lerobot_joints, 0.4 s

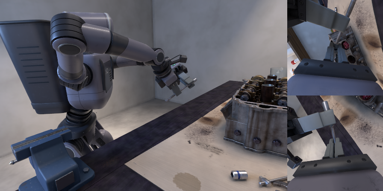R joints -28 126 28 116 -61 33 24, 481 -243 155, 49 41 -77, 30 -91 -30, 7. L joints 96 -4 -95 67 -101 18 -100, 542 -232 186, 40 -85 -34, 32 48 -82, 13. Torso joints 325. Camera 329 -961 358, 1 96 -28, 100 -2 -5
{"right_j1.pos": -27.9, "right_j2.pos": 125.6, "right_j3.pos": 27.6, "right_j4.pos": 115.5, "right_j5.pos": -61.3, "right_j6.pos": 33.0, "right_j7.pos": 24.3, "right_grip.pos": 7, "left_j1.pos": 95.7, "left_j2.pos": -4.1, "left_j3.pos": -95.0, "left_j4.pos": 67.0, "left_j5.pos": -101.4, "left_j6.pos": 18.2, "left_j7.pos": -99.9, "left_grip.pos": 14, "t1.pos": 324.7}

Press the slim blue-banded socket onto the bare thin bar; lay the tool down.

{"right_j1.pos": -27.9, "right_j2.pos": 125.6, "right_j3.pos": 27.6, "right_j4.pos": 115.5, "right_j5.pos": -61.3, "right_j6.pos": 32.9, "right_j7.pos": 24.3, "right_grip.pos": 0, "left_j1.pos": 95.7, "left_j2.pos": -4.6, "left_j3.pos": -94.0, "left_j4.pos": 65.6, "left_j5.pos": -92.5, "left_j6.pos": 19.4, "left_j7.pos": -116.6, "left_grip.pos": 0, "t1.pos": 324.7}
